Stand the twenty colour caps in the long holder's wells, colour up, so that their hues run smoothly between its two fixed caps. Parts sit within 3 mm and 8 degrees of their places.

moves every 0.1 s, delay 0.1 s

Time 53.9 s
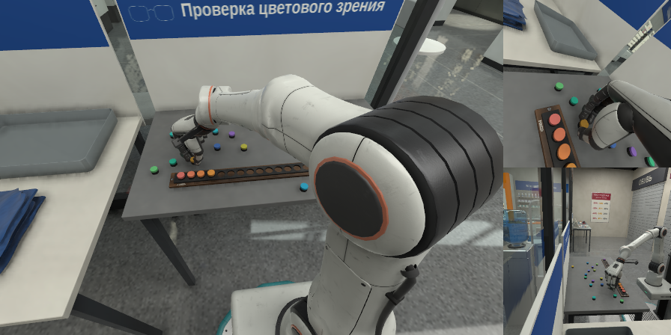C547 R450630382497600503428496569015t521546676i534582678m509583678r486558583l470558575e528532277

R518479489500514500500r500502498l500501498
R520487488500516500500
R521493487500517499500
R521495488500516499500
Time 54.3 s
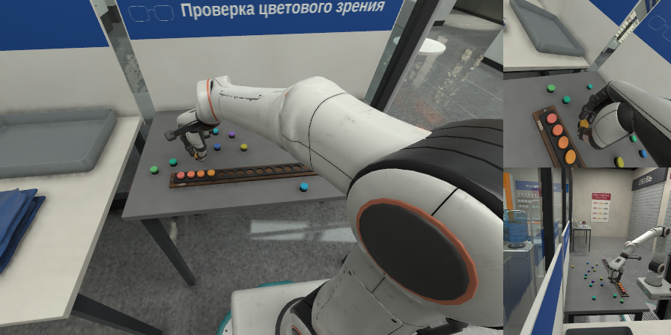C547 R457622378496600504443495582015t521546677i534582678m509583678r486560580l469560572e534530266

R521496488500516499500
R520499488500516499500
R521502488499517498500
R521504488499517498500
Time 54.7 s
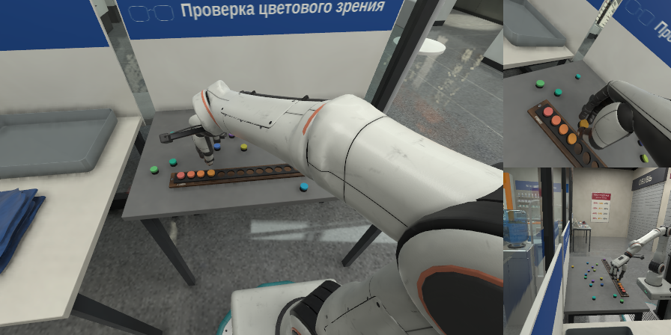C547 R466620373497600505465494593015t521546677i534582678m509583678r486560580l469560572e540530258

R519508490500515499500
R516513491500512499500
R509515494500507499500
R503512498
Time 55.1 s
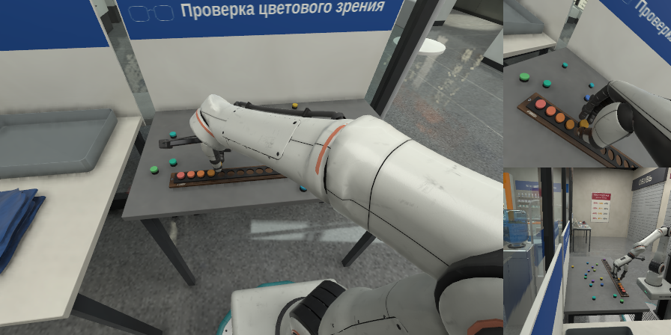C547 R474623369498600505486495599015t521546677i534582678m509583678r486560580l469560572e543531254

R501507499
R501502499499500499500
hold
hold
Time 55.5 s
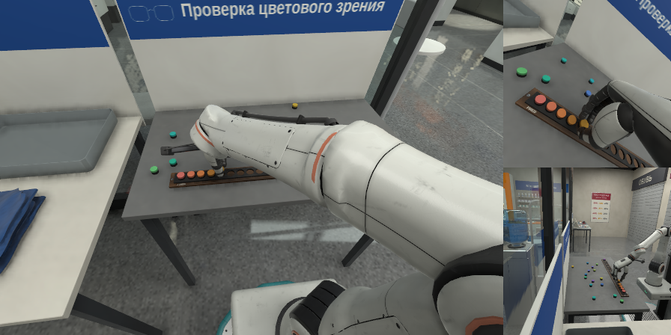C547 R475627368499600505488495599015t521546677i534582678m509583678r486560580l469560572e543531254

R501504500
R501508500
R500508500
R500505500
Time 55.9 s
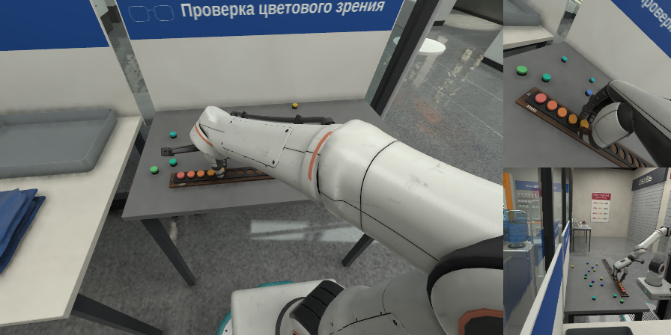C547 R475629368500600504488496599015t521546677i534582678m509583678r486560580l469560572e542531255

R501502500
hold
hold
hold
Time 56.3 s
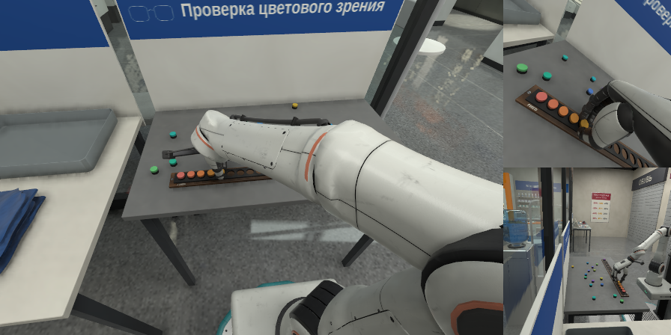C547 R475630368500600504488496599015t521546677i534582678m509583678r486560580l469560572e542531256

R501500500501501500500t500505499i499497499m500498499
Rt500501500i500499500m500499500
R500499500500501500500t500499500i500501500m500501500
R500499500t500499500i500502500m500502500
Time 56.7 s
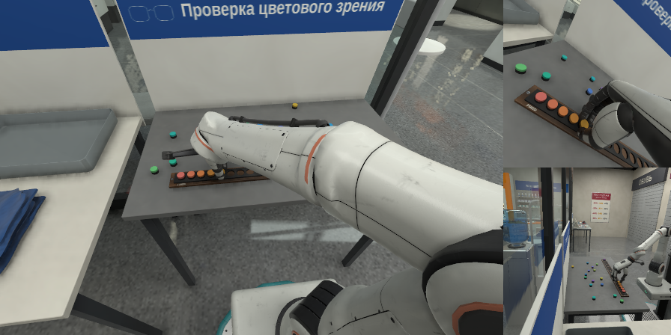C547 R475630368500600505489495599017t521545677i534582678m509583678r486560580l469560572e542531256

R500500500500502500500t500498500i500503500m500503500
R501500499t500498500i500503500m500503500
R501499499500501500500t500492500i500510500m500509500r500500504l501498504
R501498500500501500500t501495500r500498505l500498504
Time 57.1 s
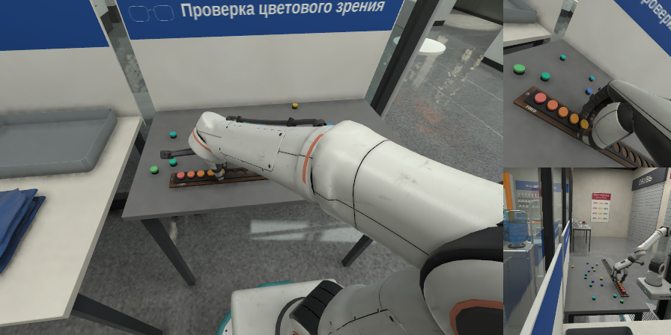C547 R475630368500600505492495600023t521542677i534586678m509587678r486560580l469560572e541531256

R501491500t501498500r500496506l501497508
R502482502r500498508l500499505
R510475513500504501500l500500504
R520473526500508502500r500501505l500500502
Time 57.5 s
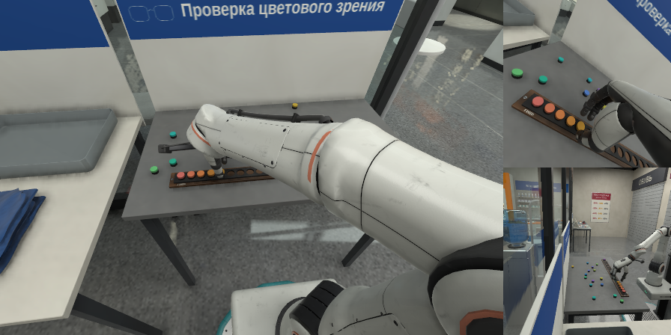C547 R475625369500600505493495600034t522539677i534594678m509594678r486557589l469557580e542531255

R527480536501511503500r500500503l501500502
R530488541501513503500r500500503l501500502
R532495542501514502500l501500502
R532498543502514502500l500499502
